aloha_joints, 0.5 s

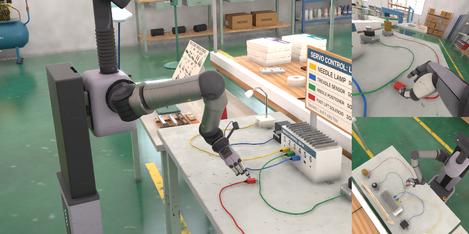R joints 114 40 28 123 54 86 27, 438 -271 43, 56 -15 -82, -26 -96 0, 19, tips 12 18 104, 12 61 106, 5 37 62, -8 34 55. Torso joints 779. Base. Camera -332 -1651 820, 33 88 -34, 93 -37 -6
[1.994, 0.701, 0.491, 2.152, 0.949, 1.504, 0.469, 0.24, 0.012, 0.018, 0.104, 0.012, 0.061, 0.106, 0.005, 0.037, 0.062, -0.008, 0.034, 0.055, 0.779, 0.000, 0.000, 0.000]

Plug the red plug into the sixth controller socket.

[1.934, 0.674, 0.496, 2.075, 0.936, 1.467, 0.466, 0.24, 0.013, 0.018, 0.104, 0.012, 0.061, 0.106, 0.005, 0.037, 0.062, -0.008, 0.034, 0.055, 0.779, 0.000, 0.000, 0.000]
